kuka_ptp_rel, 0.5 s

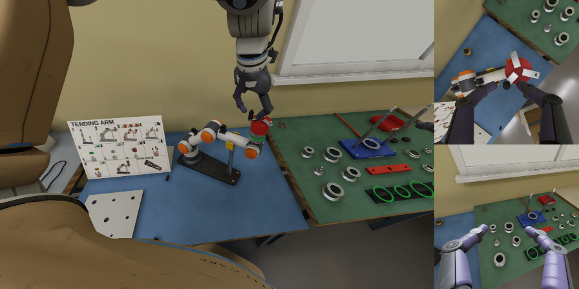R joints 140 64 -125 120 -45 -19 -139, 529 -342 447, 85 15 -51, 17 -99 0, 66, tips 0 -42 146, 0 41 147. L joints 137 5 -116 87 -63 31 -115, 460 86 416, 29 -8 -95, -33 -94 -2, 34, tips 0 26 146, 0 -25 147. Torso joints 546. Base. Head 24 47. Camera 91 30 663, 62 28 -73, 41 -91 0

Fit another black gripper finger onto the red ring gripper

R: GRIP(66.4)
L: PTP_REL {A1 2.31, A2 0.01, A3 0.46, A4 -0.93, A5 -1.33, A6 2.67, A7 -1.00}
L: GRIP(34.3)
